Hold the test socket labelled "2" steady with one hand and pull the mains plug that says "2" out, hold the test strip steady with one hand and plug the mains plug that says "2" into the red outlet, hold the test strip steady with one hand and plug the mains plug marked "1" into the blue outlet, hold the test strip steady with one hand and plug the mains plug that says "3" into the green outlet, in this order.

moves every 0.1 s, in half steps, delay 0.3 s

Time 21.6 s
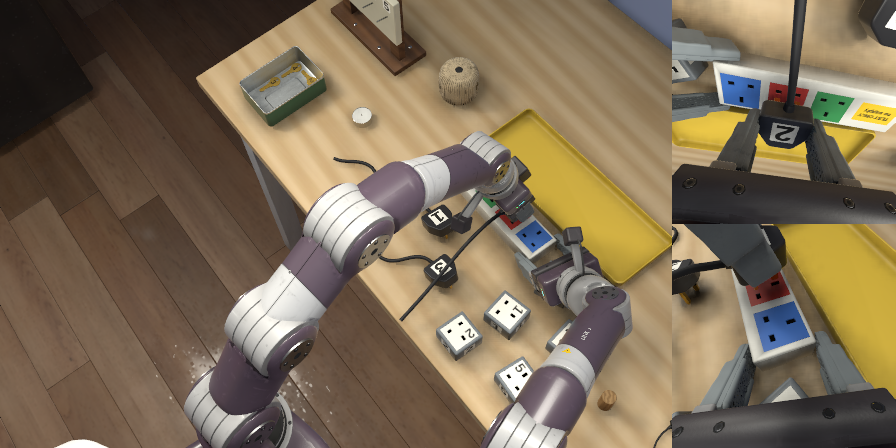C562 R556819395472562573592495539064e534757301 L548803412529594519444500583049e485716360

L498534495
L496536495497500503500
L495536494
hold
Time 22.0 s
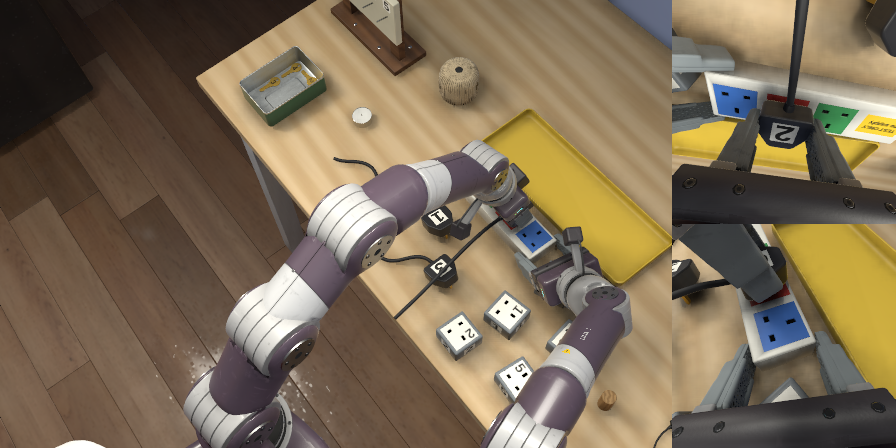C562 R556819395472562573592495539064e534757301 L548808412529594520444500583049e486718360

L496524495
L498510496
L499496498498500501500
L499494498
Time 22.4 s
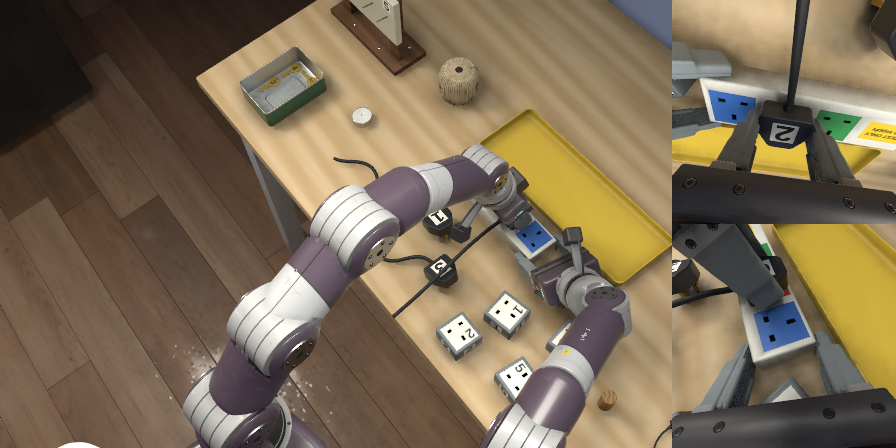C562 R556819395473562573592495539064e534757301 L547810412529594520444500583049e487719361

L499496498
hold
hold
hold
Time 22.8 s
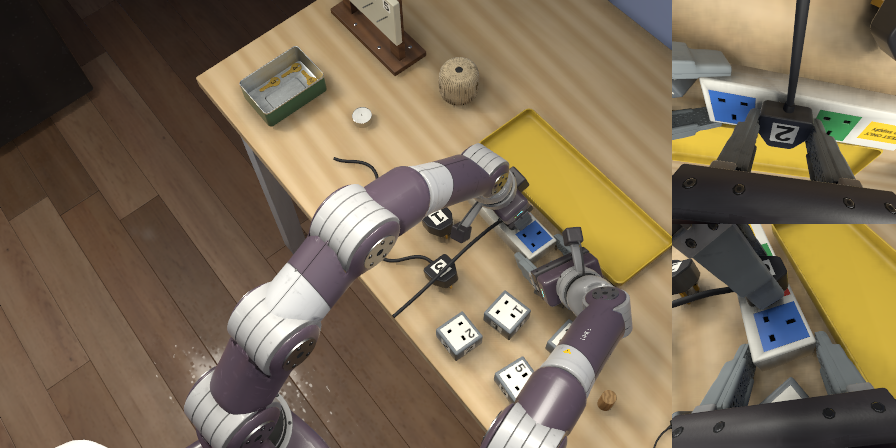C562 R556819395472562573592495539064e534756301 L548810412529594520444500583049e487719361

L499498498500500500511
L499494498
L499482498
L498466496502498499506
L490450493504490494500
L484446488509484490500
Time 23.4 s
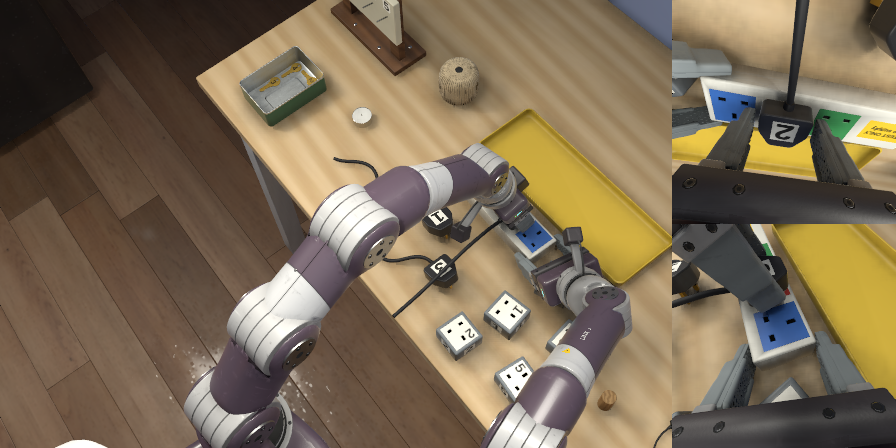C562 R556819395472562573592495539064e534756301 L547809412529594520444500583060e487719361

L481460487512486484500
L482480488516490482500
L481490491518492481500
L483488490518494481500
